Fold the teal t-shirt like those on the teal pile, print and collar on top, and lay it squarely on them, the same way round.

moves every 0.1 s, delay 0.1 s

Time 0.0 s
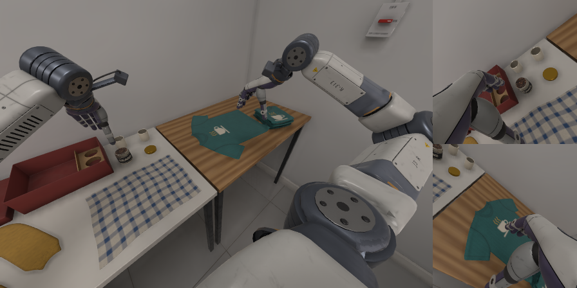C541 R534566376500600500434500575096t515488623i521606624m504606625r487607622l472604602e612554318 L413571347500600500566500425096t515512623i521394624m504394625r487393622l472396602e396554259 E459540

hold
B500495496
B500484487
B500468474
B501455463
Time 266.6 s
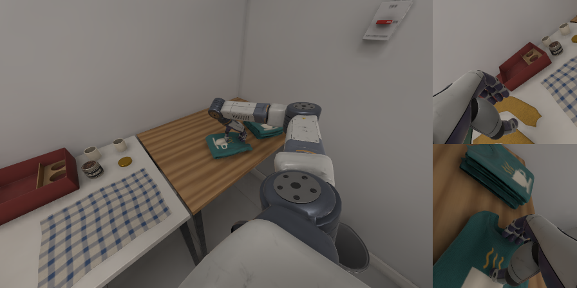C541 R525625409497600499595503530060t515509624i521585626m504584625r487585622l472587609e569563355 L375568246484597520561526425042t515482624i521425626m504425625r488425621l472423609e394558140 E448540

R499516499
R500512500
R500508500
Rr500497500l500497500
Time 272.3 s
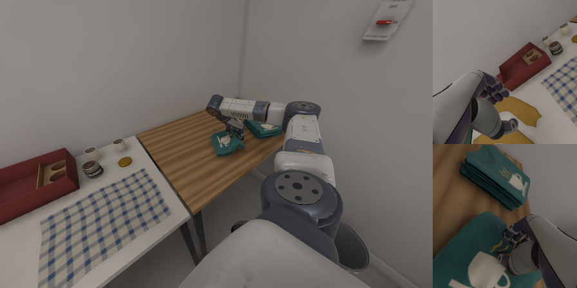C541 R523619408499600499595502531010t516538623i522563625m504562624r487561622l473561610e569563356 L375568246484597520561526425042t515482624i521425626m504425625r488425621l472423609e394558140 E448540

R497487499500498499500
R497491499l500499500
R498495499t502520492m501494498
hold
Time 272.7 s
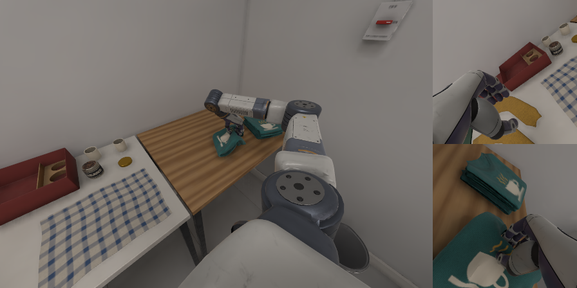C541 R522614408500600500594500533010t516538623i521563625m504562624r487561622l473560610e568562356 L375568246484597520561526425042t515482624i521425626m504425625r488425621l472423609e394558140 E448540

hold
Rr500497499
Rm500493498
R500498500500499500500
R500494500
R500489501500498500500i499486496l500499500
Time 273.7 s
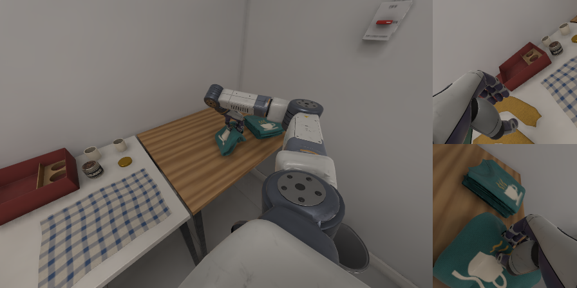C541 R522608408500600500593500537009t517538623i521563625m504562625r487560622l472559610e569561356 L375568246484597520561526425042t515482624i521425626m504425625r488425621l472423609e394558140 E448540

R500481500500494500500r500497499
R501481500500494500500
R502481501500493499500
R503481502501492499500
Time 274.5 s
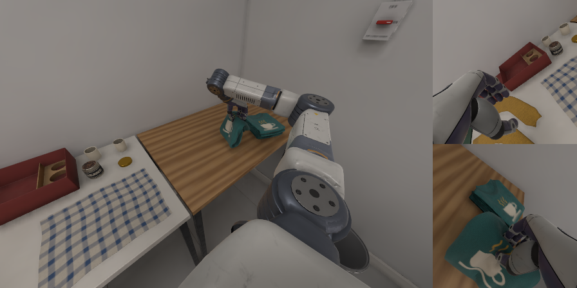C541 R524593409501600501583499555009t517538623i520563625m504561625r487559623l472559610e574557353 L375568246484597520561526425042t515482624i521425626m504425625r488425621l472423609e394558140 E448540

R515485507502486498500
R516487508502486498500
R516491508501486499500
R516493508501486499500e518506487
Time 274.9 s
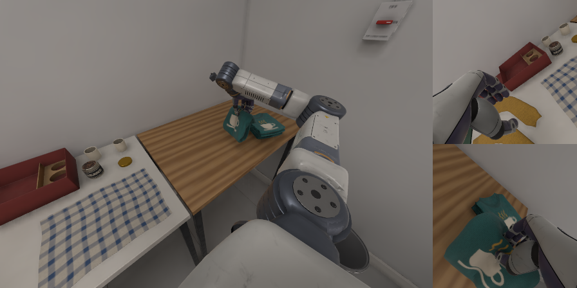C541 R530586412504600503572495570009t518539623i520563625m504561625r487559622l472559610e579557350 L375568246484597520561526425042t515482624i521425626m504425625r488425621l472423609e394558140 E448540

R518494508502485499500
R519494508502485499500
R521494509501485500500
R522495509501485500500
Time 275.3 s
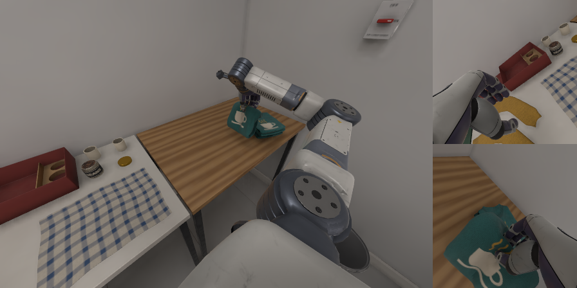C541 R537583415504600506556493583008t519539623i520563625m504561625r487559622l472559610e587558344 L375567246484597520561526425042t515482624i521425626m504425625r488425621l472423609e394558140 E448540

R523496510501485500500
R523497510502485499500
R523497510502486499500
R523498509502486500500e509523488 Le499500500
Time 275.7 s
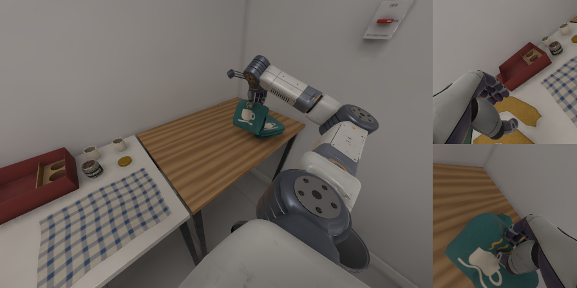C541 R546581419503600508538492592008t520539623i520563625m504561625r487558622l472559610e593559338 L375567246484597520561526425042t515482624i521425626m504425625r488425621l472423609e394558140 E448540

R522498509501485500500
R522499510501484500500
R523500510501485500500
R521499508502486500500
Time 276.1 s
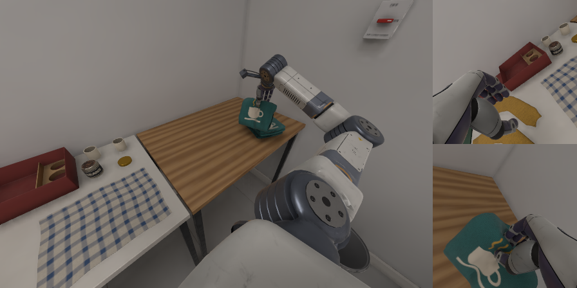C541 R555580423502600510518490598008t521539623i520563625m504561625r487558622l472559610e597566333 L375567246484597520561526425042t515482624i521425626m504425625r488425621l472423609e394557140 E448540

R520499508502487500500
R519500508501487500500i500485495
R518500508501488500500t497519492
R518500507501488500500
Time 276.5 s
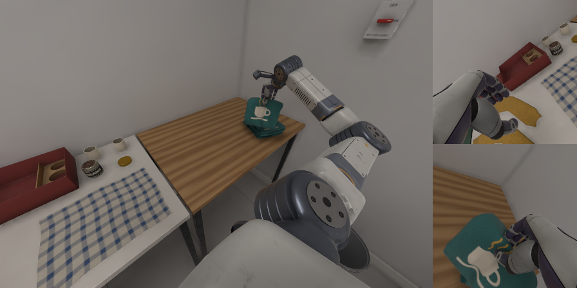C541 R563580427500599511500489599007t521540623i520563625m504560625r487558622l472559610e599568330 L375567246484597520561526425042t515482624i521425626m504425625r488425621l472423609e394558140 E448540

R517500506501489500500e500506498
R516500506501489500500t497519492m500494498
R515501506501490500500
R514501506501491500500r500498500l500499500
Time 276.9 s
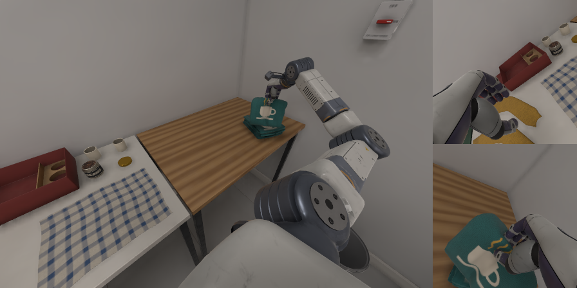C541 R569581430498599512484487598007t522540623i520563625m504560625r487558622l472559610e600570329 L375568246484597520561526425042t515482624i521425626m504425625r488425621l472423609e394558140 E448540

R513500505501491501500t496519492
R511499504501492501500
R510500504501493500500
R509500504501494500500i500484495
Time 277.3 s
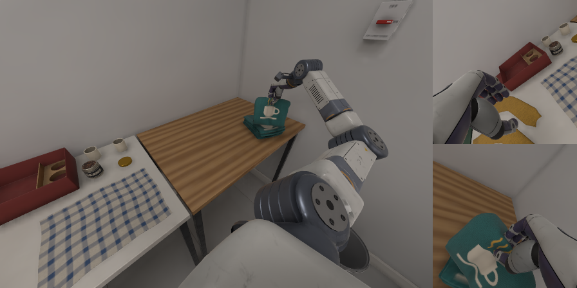C541 R574581432496599513472486595007t522540623i520563625m503560625r487556622l472558610e599570330 L375568246484597520561526425042t515482624i521425626m504425625r488425621l472423609e394558140 E448540

R508501503500495500500
R505500502500496500500t496519492
R502500501m501494498
hold
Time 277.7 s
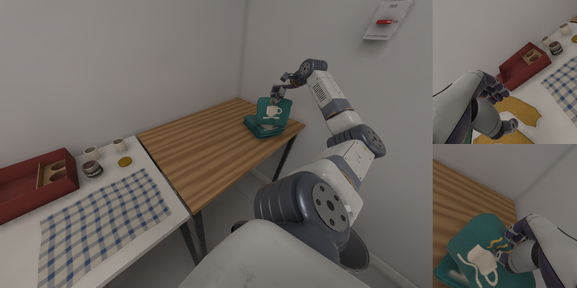C541 R577582433495599513466486593006t522540623i520563626m503560625r487556622l472558610e599570331 L375568246484597520561526425042t515482624i521425626m504425625r488425621l472423609e394558140 E448540

Rt496520491l500499500
Rr500499499
hold
hold
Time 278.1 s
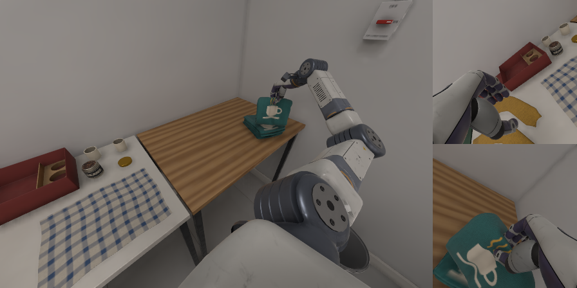C541 R578582433495599513465486593006t523540623i520563626m504559625r487556622l472557610e599570331 L375568246484597520561526425042t515482624i521425626m504425625r488425621l472423609e394558140 E448540

hold
hold
hold
hold
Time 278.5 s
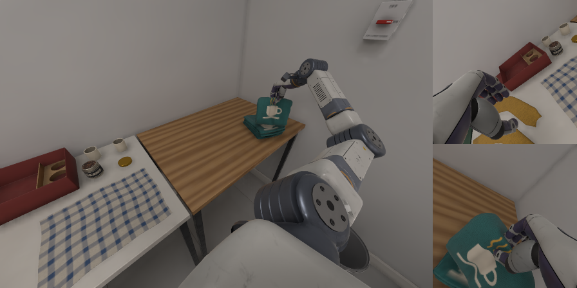C541 R578582433495599513465486593006t523540623i520563626m504559625r487556621l472557610e599570331 L375568246484597520561526425042t515482624i521425626m504425625r488425621l472423609e394558140 E448540

hold
hold
hold
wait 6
R501500499500497500500t495519492
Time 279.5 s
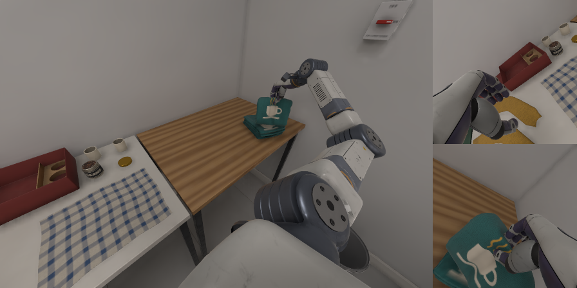C541 R578582433495599513465486593006t523540623i520563626m504559625r487556621l472557610e599570331 L375568246484597520561526425042t515482624i521425626m504425625r488425621l472423609e394558140 E448540

R501501499500494500500t495518492
R502502499500492500500t495517493i500485496
R502503499500491500500
R502503498500490500500
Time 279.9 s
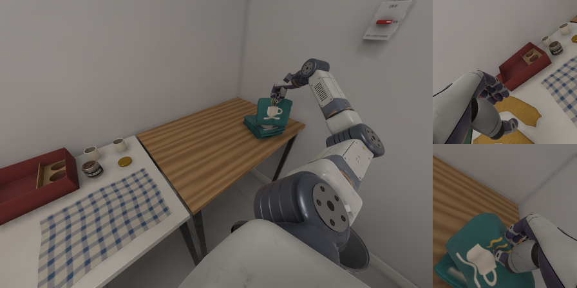C541 R578582433494599513458486590006t523540623i520563626m504559625r487556621l472557610e598570331 L375568246484597520561526425042t515482624i521425626m504425625r488425621l472423609e394558140 E448540

R502503498500489500500r500499500
R502503498500488500500t495517493l500499500
R503503498500488500500
R503503498500488500500
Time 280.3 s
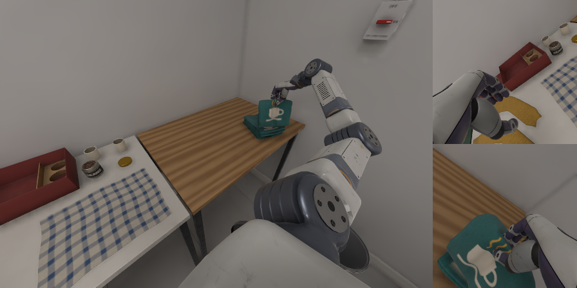C541 R579584432492599512445486582006t523540623i520563626m504559625r487555622l472556610e597569332 L375568246484597520561526425042t515482624i521425626m504425625r488425621l472423609e394558140 E448540

R502503498500488500500
R502503498500489500500
R502503498500490500500
R502502498500491500500
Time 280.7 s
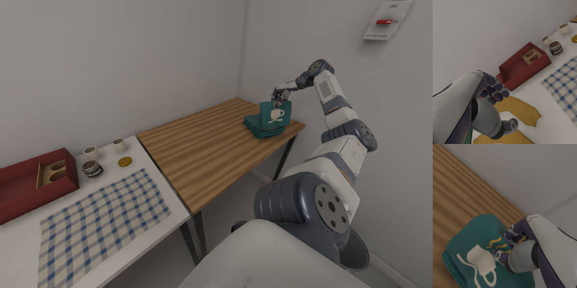C541 R580585431490599511433486572006t523540623i520563626m504559625r487555622l472556609e596568335 L375568246484597520561526425042t515482624i521425626m504425625r488425621l472423609e394558140 E448540

R501502499500493500500
hold
Rt495517494
hold
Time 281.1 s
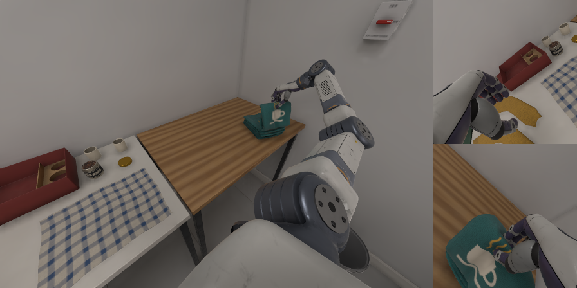C541 R580586431489599510427486567006t523540623i520563626m504559625r487555622l472556609e594567336 L375568246484597520561526425042t515482624i521425626m504425625r488425621l472423609e394558140 E448540

Rr500499500
R500499500500499500500
Rr500498500
hold
R500500499l500499500
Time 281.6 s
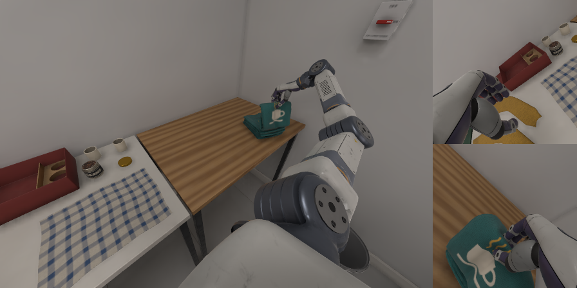C541 R580585431489599510427486566006t523540624i520563626m504559625r487554622l472556609e594567337 L375568246484597520561526425042t515482624i521425626m504425625r488425621l472423609e394558140 E448540

hold
hold
hold
hold
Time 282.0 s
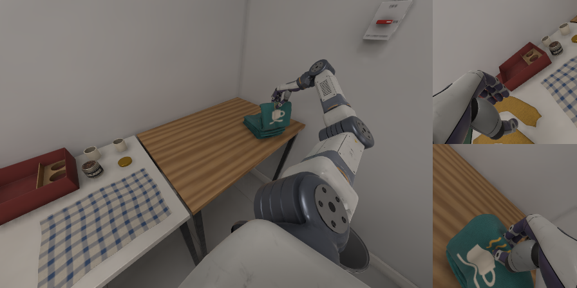C541 R580586431489599510427486566006t523540624i520563626m504559625r487554622l472555609e594567336 L375568246484597520561526425042t515482624i521425626m504425625r488425621l472423609e394558140 E448540

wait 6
R500500500
R500503501
R499506503
R498509504
R498511505t494517493
R498512507
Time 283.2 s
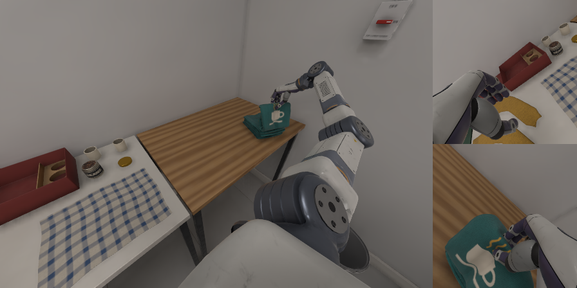C541 R580588432489599510427486566006t523540624i520563626m504559625r487554622l472555609e594567337 L375568246484597520561526425042t515482624i521425626m504425625r488425621l472423609e394558140 E448540

R497511509
R496511511
R495512513501501501500
R495513513
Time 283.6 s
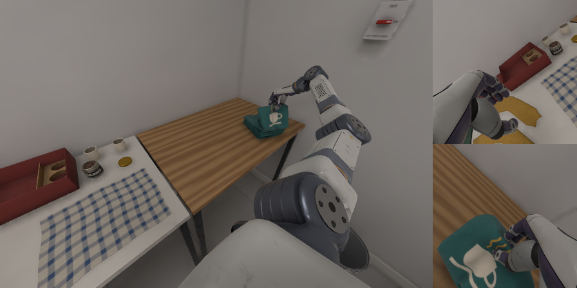C541 R579592435489599509427486566006t523540624i520563626m504559625r487554622l472555609e592566339 L375568246484597520561526425042t515482624i521425626m504425625r488425621l472423609e394558140 E448540

R495514513501500501500
R496514512502500502500
R496514511502501502500
R496514510502501501500
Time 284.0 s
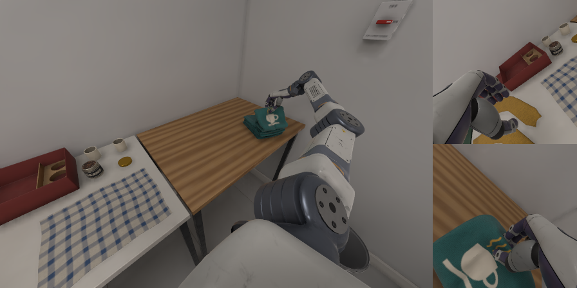C541 R577598440487599511427483567006t523540624i520563626m504559625r487554622l472555609e589564342 L375568246484597520561526425042t515482624i521425626m504425625r488425621l472423609e394558140 E448540

R496514510502501501500
R496516509501502501500
R497516508
R498515506500501500500
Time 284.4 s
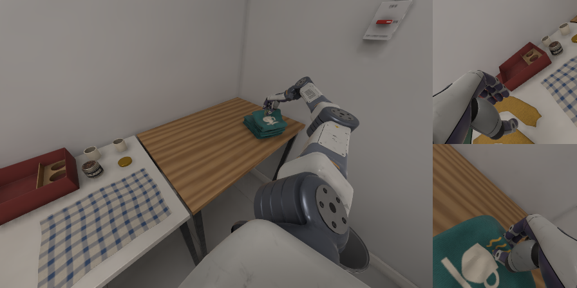C541 R575604444486598513429481568006t523540624i520563626m504559625r487554622l472555609e586563344 L375568246484597520561526425042t515482624i521425626m504425625r488425621l472423609e394558140 E448540

R499514505
R499514503
R500512502500501499500
R500510501499500499500m500494498
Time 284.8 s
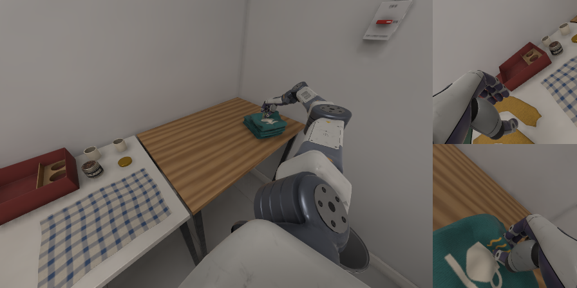C541 R574610446486598513430481568006t523540624i520563626m504559625r487554622l472555609e583561347 L375568246484597520561526425042t515482624i521425626m504425625r488425621l472423609e394558140 E448540

R500508501499500499500
R500505501
R500504500i500485495
hold
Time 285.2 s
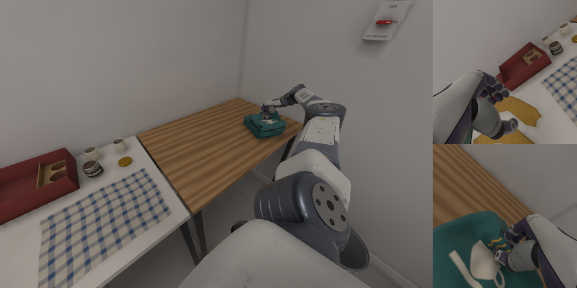C541 R574612447487598513430482569006t523540624i520563626m504558625r487554622l472555609e582561348 L375568246484597520561526425042t515482624i521425626m504425625r488425621l472423609e395558140 E448540

hold
hold
hold
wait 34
R496504498498502499500
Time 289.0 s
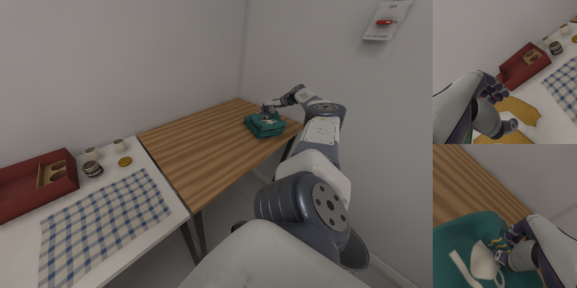C541 R574612447487598513430482569006t523540624i520563626m504558625r487554622l472555609e582561348 L375568246484597520561526425042t515482624i521425626m504425625r488425621l472423609e394558140 E448540

R493502498497505498500t494514495i500487496m501496499r501501500l500502500
R494500500498506498500t493503498i501493497m501500499r500505500l500506500
R496500502498506498500t492493500i501499499m500504500r500509500
R497501503498506498500t493489500i501503499m500507500r500511500l500509500
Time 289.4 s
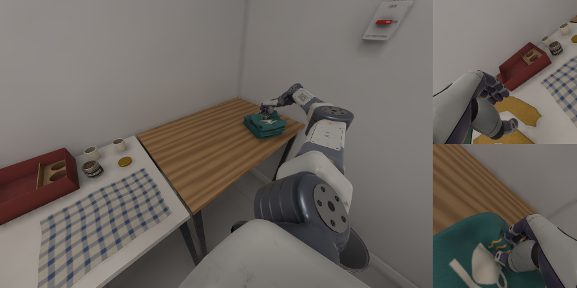C541 R572612447490599511434485573008t521537624i521562626m504559625r487557622l472558609e585562346 L375568246484597520561526425042t515482624i521425626m504425625r488425621l472423609e394558140 E448540

R497500504498506498500t493491500m500506500l500507500
R498500504498506499500t495489500i500506499m500508500r500507500l501508500
R498500504498506499500t496489500i500507500r500505500l500508500
R499501504498506498500t497489500i500508500m500505500r500505500l500507500
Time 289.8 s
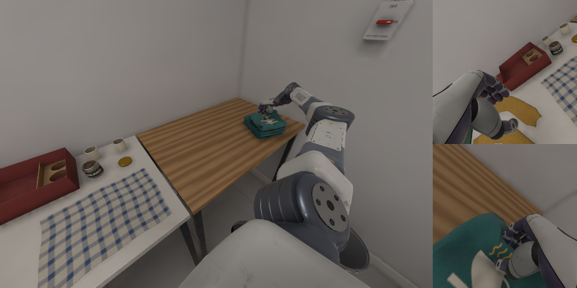C541 R571612448493599509440489579027t514526624i521567625m504568625r487567622l473568610e585562346 L375568246484597520561526425042t515482624i521425626m504425625r488425621l472423609e394558140 E448540

R499501504498506498500t499489500i500506500m500504500r500506500l500507500
R499500504498506498500i500503500m500503500
R499500503498506499500t500492500i500503500m500505500r500505500l500505500
R499500504498506499500t501494500
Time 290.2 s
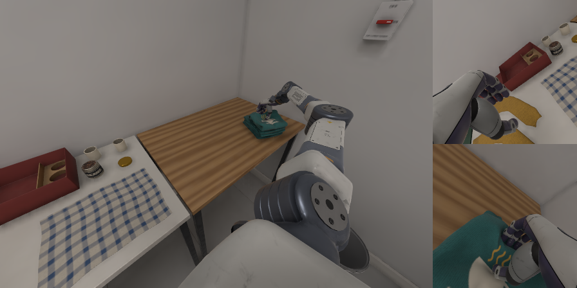C541 R571612449496600506447493584043t513516624i521574625m504573625r487574622l473576610e584561346 L375568246484597520561526425042t515482624i521425626m504425625r488425621l472423609e394558140 E448540

R499501504497506499500t501493500i500504500m500505500r500505500l500505500
R499501504497506498500t501495500
R499501504498506498500t501495500i500505500m500505500r500505500l500505500
R499500504498506499500
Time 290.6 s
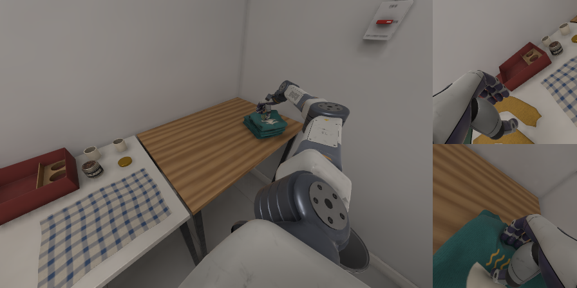C541 R571612450498600503454497589054t514509624i521578625m504578625r487579622l473581610e582560348 L375568246484597520561526425042t515482624i521425626m504425625r488425621l472423609e394558140 E448540

R500500504498506499500t502496500i500505500m500505500r500505500l500505500
R500501504497506499500
R500501505498506499500t501496500i500505500m500505500r500505500
R500501505498506499500l500502500
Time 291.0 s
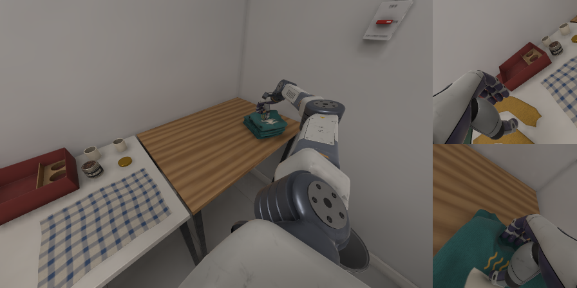C541 R571612452500600499461500592063t515505624i521583625m504583625r487584622l472587610e580559349 L375568246484597520561526425042t515482624i521425626m504425625r488425621l472423609e394558140 E448540

R501501504498506499500l500502499
R501501504497506499500t501500500
R500501504497506499500t501502500
R500501503
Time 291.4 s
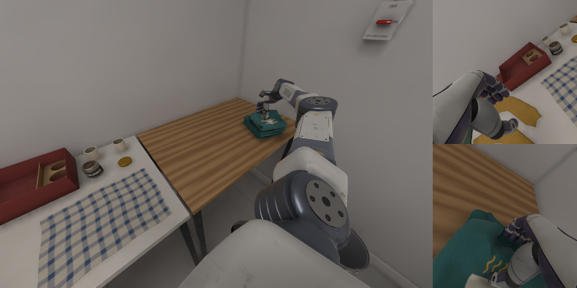C541 R571613454501600496469504595068t515503624i521586625m504586625r487587622l473586610e576557352 L375568246484597520561526425042t515482624i521425626m504425625r488425621l472423609e394558140 E448540

R500500502t500503501
R501497500501500500500t500503501
R500493500502500500500t500503501l499503499
R500488499503500501500t500503500
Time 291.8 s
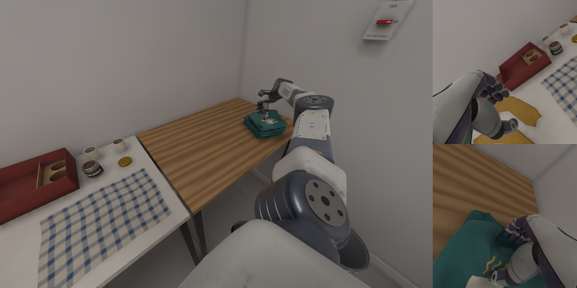C541 R571612454501600496471504596066t516505625i521586625m504586625r487587622l473585610e574557353 L375568246484597520561526425042t515482624i521425626m504425625r488425621l472423609e394558140 E448540

R500485499504500501500t499502500
R500481499504500501500t499501500l500503499
R501478499504500501500
R500475498503500501500t500499500
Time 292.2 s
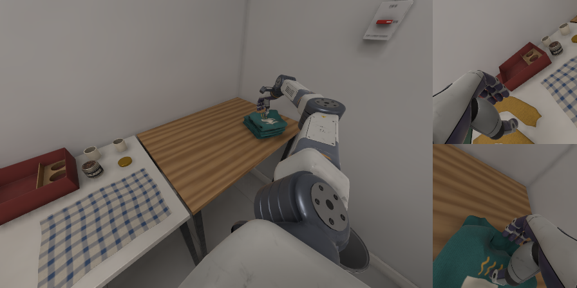C541 R571606454500600501471499596064t515508625i521586625m504586625r487587622l473585610e579558350 L375568246484597520561526425042t515482624i521425626m504425625r488425621l472423609e394558140 E448540

R500474497502500501500l499503499
R501472496502500501500
R501471496502500501500
R499471496l499503499
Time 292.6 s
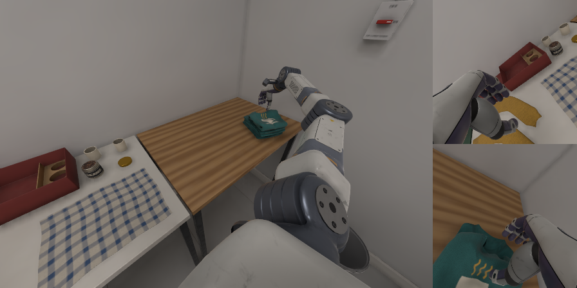C541 R571595453499600504471495596064t515507625i521586625m504586625r487587622l474584611e582559348 L375568246484597520561526425042t515482624i521425626m504425625r488425621l472423609e394558140 E448540

R498472497l499505499
R496475497
R495477498l499503499
R494481498l499503499
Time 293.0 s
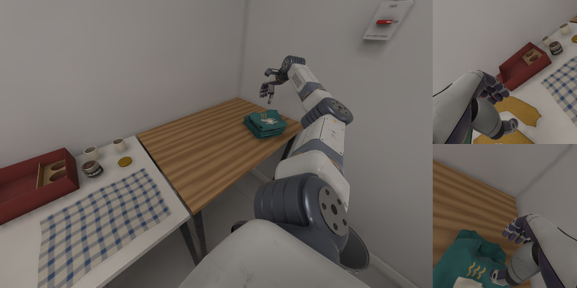C541 R570584452498600505471495596064t515507625i521586625m504586625r487587622l473587610e582558348 L375568246484597520561526425042t515482624i521425626m504425625r488425621l472423609e394558140 E448540

R495485499
hold
R499497500
hold
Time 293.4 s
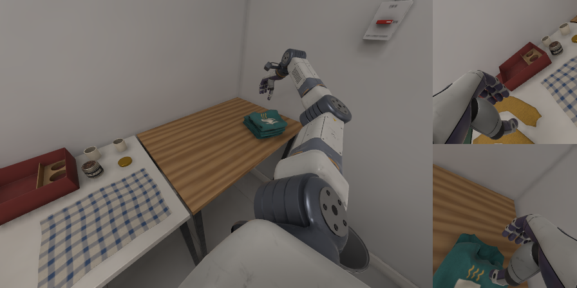C541 R569579451498600505471495596064t515507625i521586625m504586625r487587622l473587610e581557349 L375568246484597520561526425042t515482624i521425626m504425625r488425621l472423609e394558140 E448540

R500500500
hold
R500501501500502500500l499504499
R500501502501506500500
R500501503501509500500t500501500m500499500l500501500
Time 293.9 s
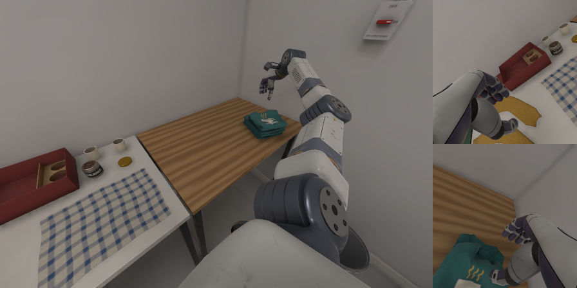C541 R569579451498600505473495596064t515507625i521586625m504586625r487587622l472589609e581557349 L375568246484597520561526425042t515482624i521425626m504425625r488425621l472423609e394558140 E448540

R501501504501512500500
R500501505501514500500t500502500i500498500r500499500l501498500
R500501505501515499500t500501500i500499500
R500501505501516499500t500502500i500498500m500499500l500499500
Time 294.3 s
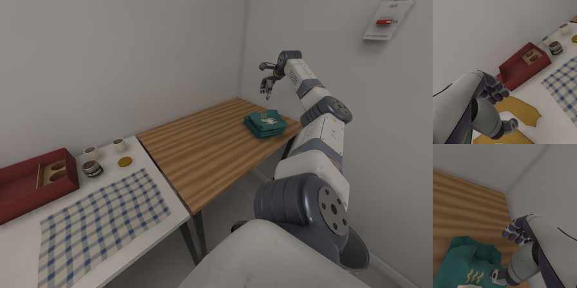C541 R569580453499600507490493599063t515508625i521585625m504586625r487586622l473588609e582557348 L375568246484597520561526425042t515482624i521425626m504425625r488425621l472423609e394558140 E448540

R500501505502517499500t500501500i500500501
R500502506502518500500t500502500i500498500
R500502506501519500500t500500499i500501500
R500501506501519499500t500503500i500498500m500499500r500499500l500499500
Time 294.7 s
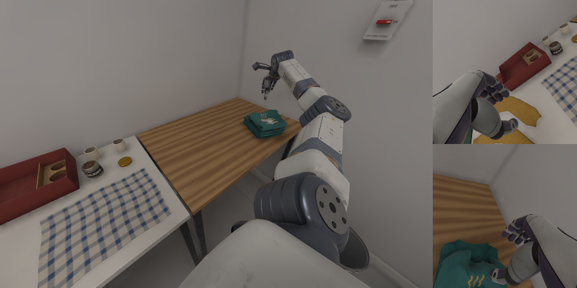C541 R569580455502600509513491599060t515509625i521584625m504585625r487586622l472588609e581557349 L375568246484597520561526425042t515482624i521425626m504425625r488425621l472423609e394558140 E448540

R500501506502519499500t500499500i500501500
R500502506502519499500t499500500
R500502506501518500500t500499500
R500502506501518500500i500499500r500499500
